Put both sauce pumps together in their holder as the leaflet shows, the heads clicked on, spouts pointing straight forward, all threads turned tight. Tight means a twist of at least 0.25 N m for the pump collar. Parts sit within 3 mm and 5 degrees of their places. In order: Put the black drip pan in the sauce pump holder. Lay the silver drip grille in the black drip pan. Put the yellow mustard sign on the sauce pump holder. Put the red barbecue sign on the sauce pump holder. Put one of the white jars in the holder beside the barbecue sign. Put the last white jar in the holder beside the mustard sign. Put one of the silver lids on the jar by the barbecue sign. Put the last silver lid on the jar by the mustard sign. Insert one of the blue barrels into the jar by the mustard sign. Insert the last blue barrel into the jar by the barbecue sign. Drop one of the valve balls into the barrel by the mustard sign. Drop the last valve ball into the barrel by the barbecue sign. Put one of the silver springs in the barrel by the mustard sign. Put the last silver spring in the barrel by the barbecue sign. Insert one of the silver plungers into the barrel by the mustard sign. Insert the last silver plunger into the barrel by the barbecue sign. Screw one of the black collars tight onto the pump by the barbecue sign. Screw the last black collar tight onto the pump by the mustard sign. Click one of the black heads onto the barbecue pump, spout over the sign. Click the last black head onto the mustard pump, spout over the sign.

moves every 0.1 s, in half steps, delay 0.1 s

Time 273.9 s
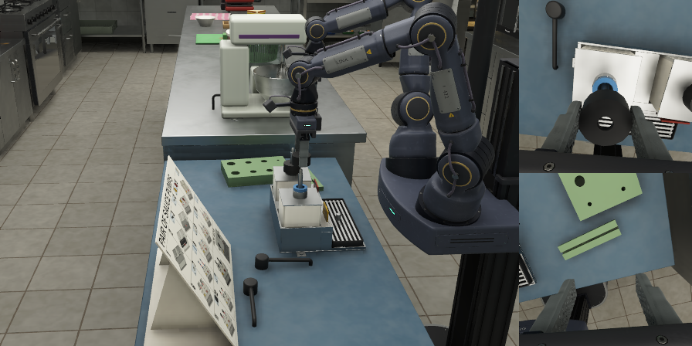C524 R543641710500600500508500600061e617556709 L528648602500600499472501596048e595557576

L502498499501388502500
L502498499499388503500
L502498499498388501500
L502498499500388500500
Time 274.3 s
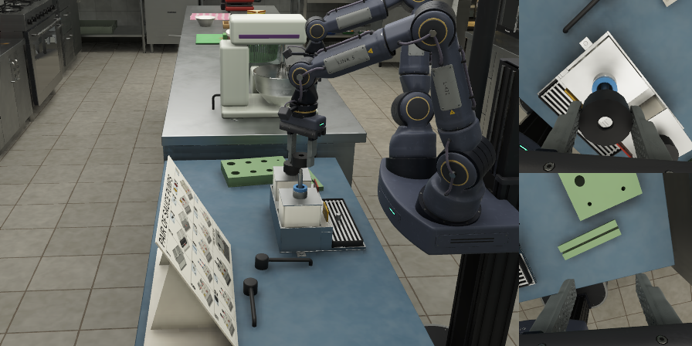C524 R543641710500600500508500600061e617556709 L528648602500600499417500556048e596557580

L502498499501388502500
L503498498501388502500
L503500498501388502500
L502500499500388500500
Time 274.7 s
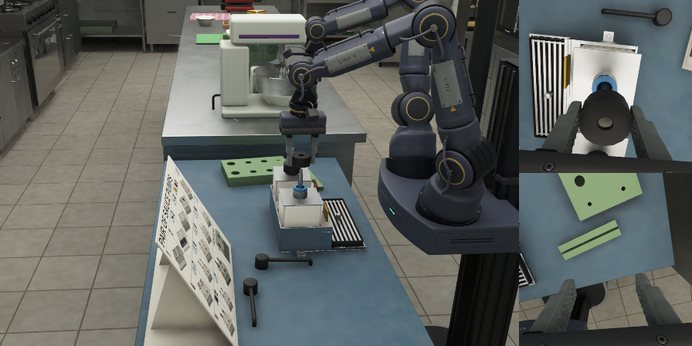C524 R543641710500600500508500600061e617556709 L528648602500600499402500479048e597556586

L502498499500388500500
L502498499500388500500
L502500499498396501500e509510562
L502500499498432501500
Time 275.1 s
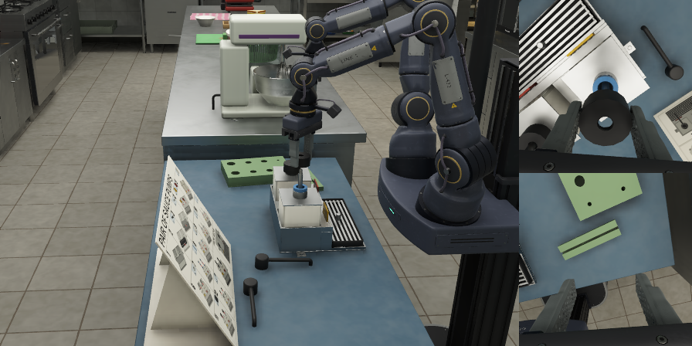C524 R543641710500600500508500600061e617556709 L528648602500600500446500416048e599557593

hold
L503498498500496500500e502500508
hold
hold
